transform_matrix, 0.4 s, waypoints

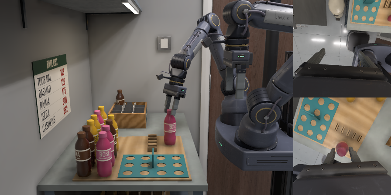R 396 7 164, 22 14 -97, 52 -85 -1, 45. L 218 382 335, 0 0 -100, 0 -100 0, 110. Base. Camera 438 1218 510, 5 -97 -23, -100 -5 -2
right matrix: 0.824 0.523 0.219 0.396 0.503 -0.852 0.141 0.007 0.260 -0.006 -0.966 0.164; gripper: 0.045
left matrix: 1.000 0.000 -0.002 0.218 0.000 -1.000 -0.001 0.382 -0.002 0.001 -1.000 0.335; gripper: 0.110
base: 0.000 0.000 0.000

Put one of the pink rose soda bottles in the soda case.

right matrix: 0.824 0.523 0.219 0.396 0.504 -0.852 0.141 0.007 0.260 -0.006 -0.966 0.164; gripper: 0.022
left matrix: 1.000 0.000 -0.001 0.218 0.000 -1.000 0.000 0.382 -0.001 0.000 -1.000 0.335
base: 0.000 0.001 0.000
